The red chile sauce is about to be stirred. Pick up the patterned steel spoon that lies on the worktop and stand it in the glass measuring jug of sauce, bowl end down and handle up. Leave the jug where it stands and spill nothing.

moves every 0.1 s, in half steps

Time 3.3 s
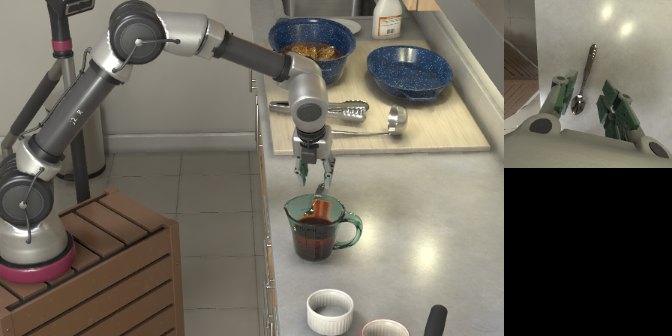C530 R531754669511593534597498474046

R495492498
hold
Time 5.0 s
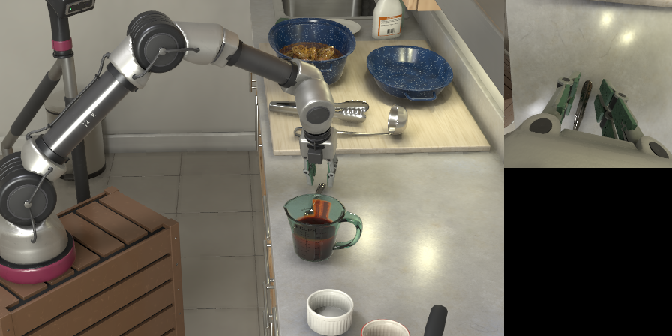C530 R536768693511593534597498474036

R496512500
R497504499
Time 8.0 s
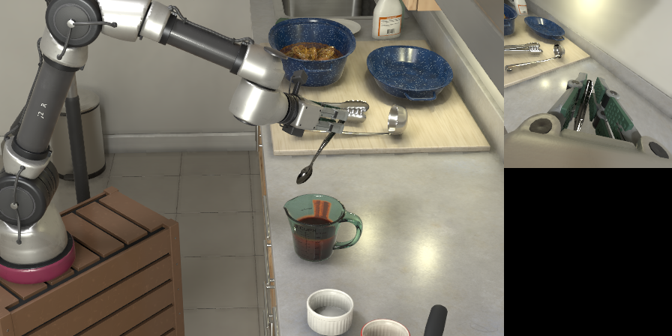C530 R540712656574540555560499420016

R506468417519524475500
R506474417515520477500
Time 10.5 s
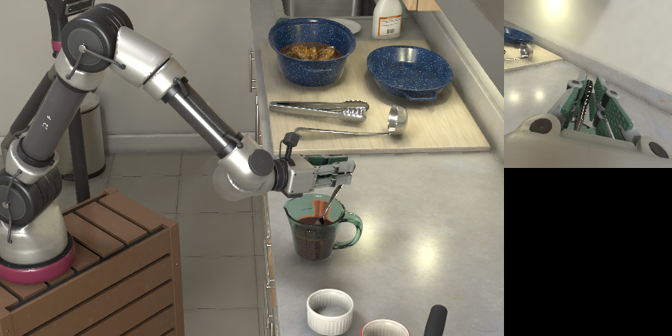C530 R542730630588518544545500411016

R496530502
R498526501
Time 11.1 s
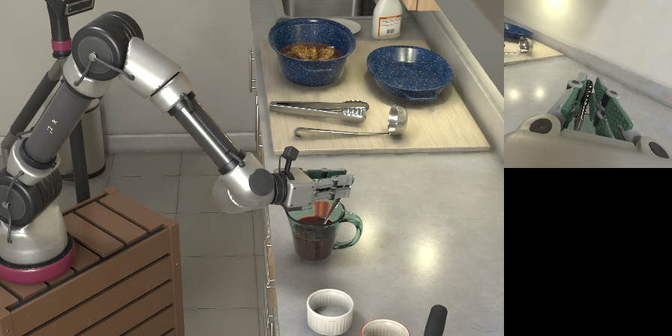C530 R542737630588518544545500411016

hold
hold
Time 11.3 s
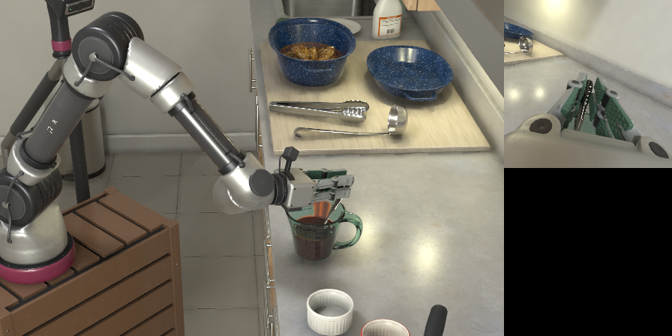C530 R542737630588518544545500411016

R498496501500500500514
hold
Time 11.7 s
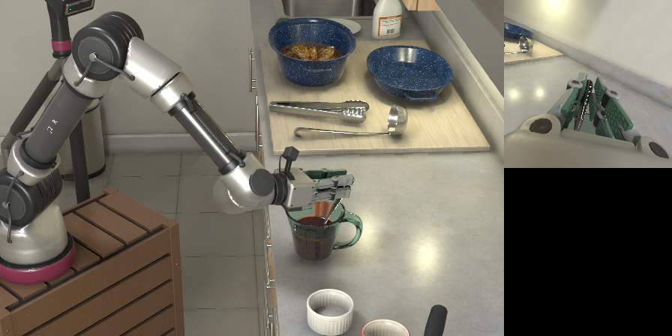C530 R542737630588518544545500411016

hold
hold
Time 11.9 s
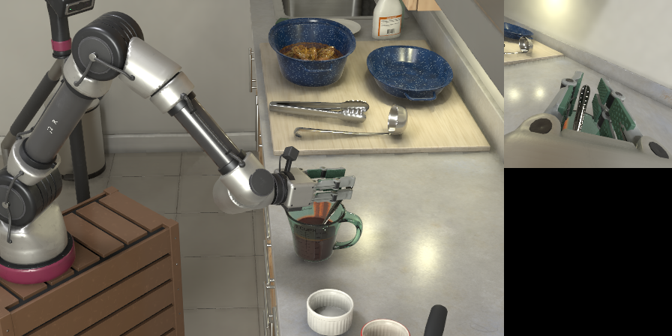C530 R542737630588518544545500411030

hold
hold
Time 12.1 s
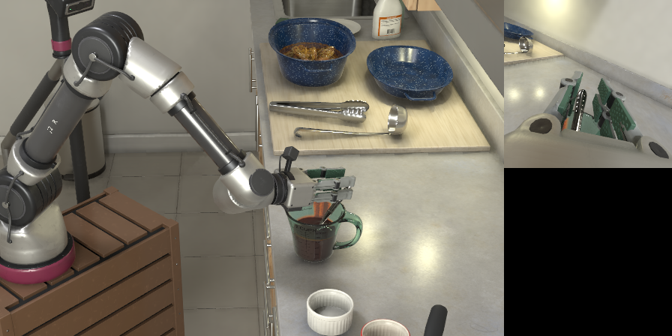C530 R542737630588518544545500411030

R494494501
R487492497
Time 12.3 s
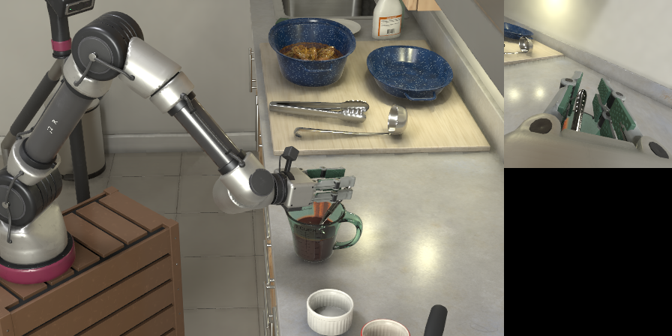C530 R541737630588518544545500411030

R475486490
R464478482
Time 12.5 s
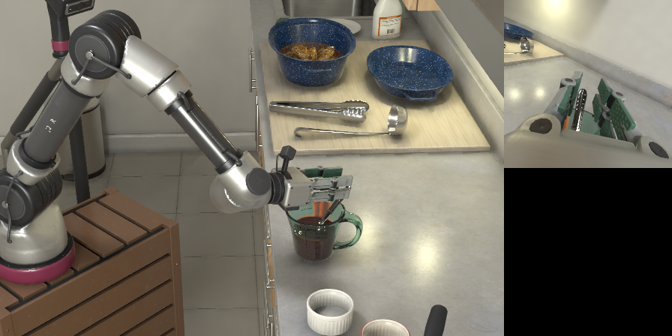C530 R539736629588518544545500411030

R452466479
R443456475
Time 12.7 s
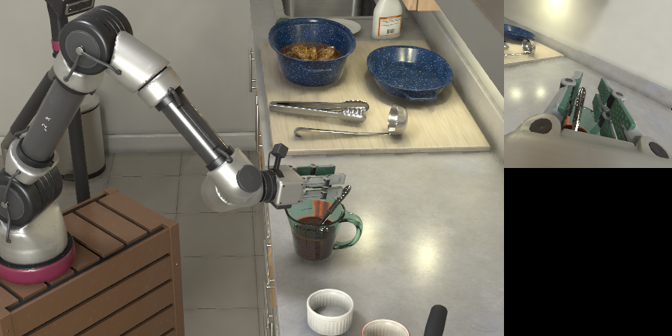C530 R535733627588518544545500411030

R436446469500500500540
R432438467500500500540
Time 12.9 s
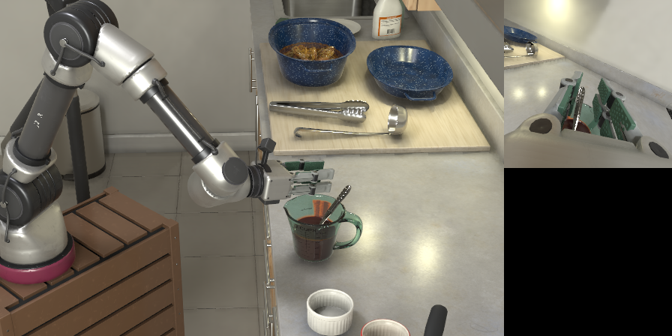C530 R528728623588518544545500410030

R437438471500500500540
R448444477500500500540
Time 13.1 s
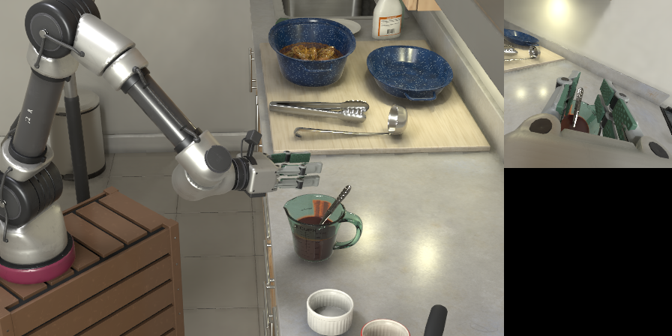C530 R521721620588518544544500410049

R463456483498500501540
R474468488498500501540
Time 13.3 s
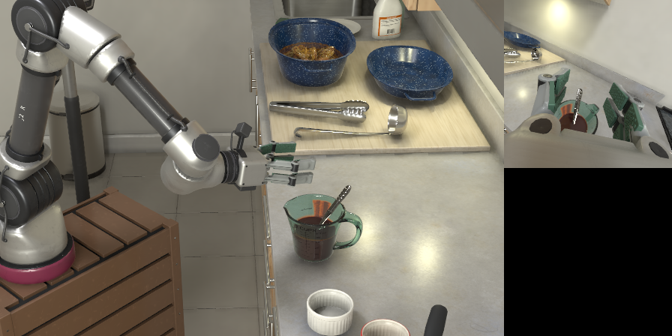C530 R517717618588518544544500410070

R484480495500500500540
R493492499500500500540
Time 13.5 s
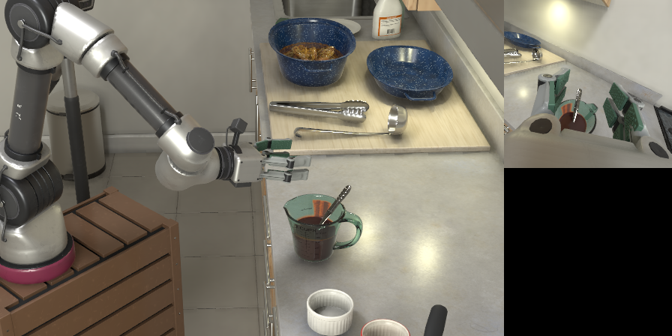C530 R515715617588518544544500410070

R496496502500500500540
R499496503500500500540
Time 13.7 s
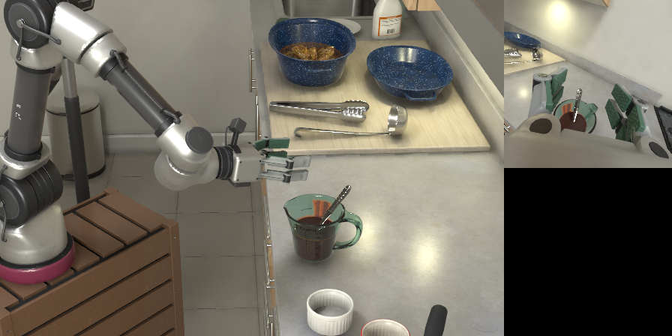C530 R515715617588518544544500410088

R498496501500500500524
hold
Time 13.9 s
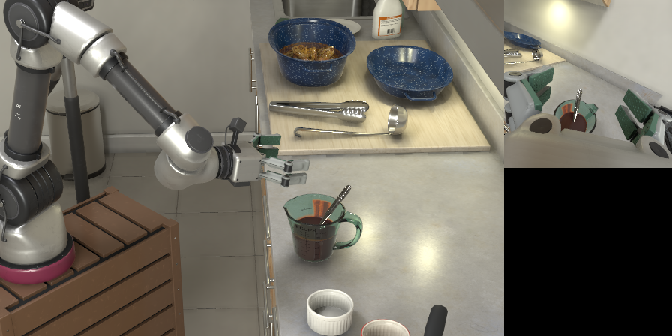C530 R515715617588518544544500410110

hold
hold
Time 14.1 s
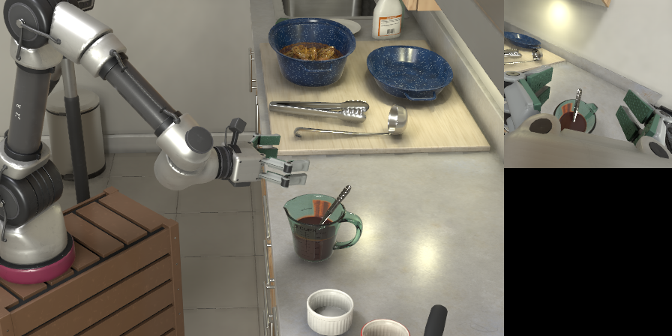C530 R515715617588518544544500410112

hold
hold
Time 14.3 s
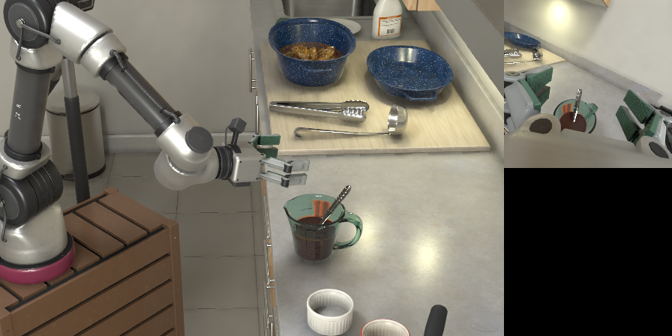C530 R515715617588518544544500410112

hold
hold
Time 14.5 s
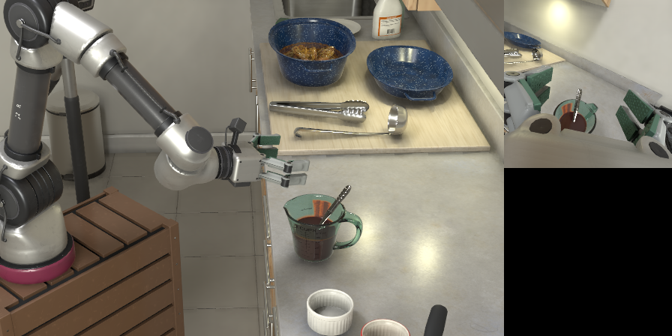C530 R515715617588518544544500410112

hold
hold
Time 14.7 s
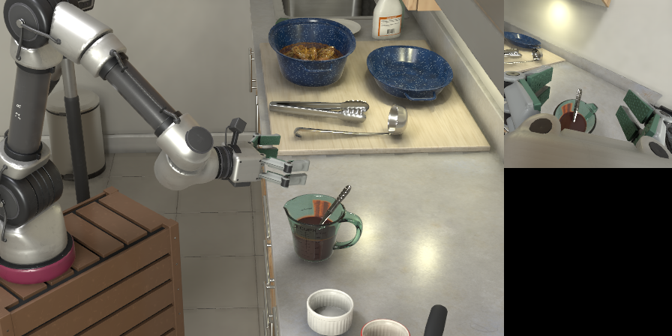C530 R515715617588518544544500410112

hold
hold
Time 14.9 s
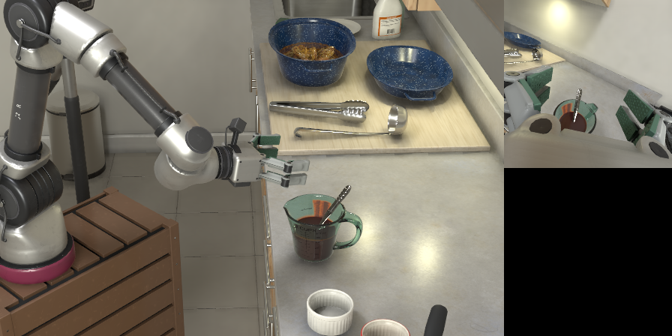C530 R515715617588518544544500410112

hold
hold
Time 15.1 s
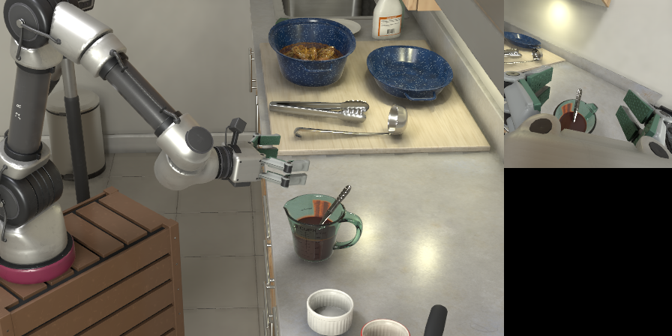C530 R515715617588518544544500410112

hold
hold
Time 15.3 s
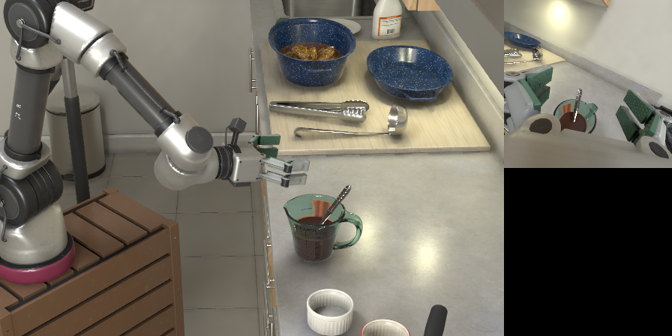C530 R515715617588518544544500410112

done
